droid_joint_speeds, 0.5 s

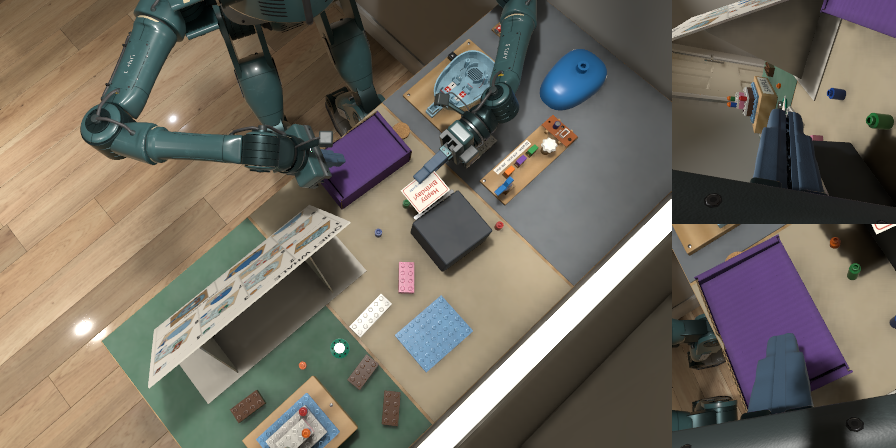R joints 88 45 -79 103 -69 66 -34, 457 -62 139, 1 63 -78, 100 -1 0, 0. L joints 56 47 -58 94 -54 39 -150, 549 79 119, 30 -92 -24, -8 22 -97, 0. Torso joints 261. Base. Camera 878 -175 1190, -27 6 -96, 38 92 -5

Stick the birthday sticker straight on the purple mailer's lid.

[0.00, 0.00, 0.00, 0.00, 0.00, 0.00, 0.00, 1.00, 0.70, 0.11, -0.80, 0.82, -1.23, -0.27, 1.68, 1.00, -0.002, 0.000, 0.000, 0.000]
